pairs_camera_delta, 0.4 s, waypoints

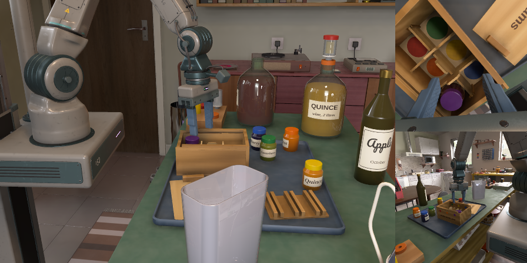R 11 -12 1004, 8 94 32, -62 30 -72, 56. Camera 466, -1 -94 -35

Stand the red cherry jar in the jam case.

position x=+57 y=+48 z=-117 rotation rx=-5.5 ry=-20.0 rz=-18.6
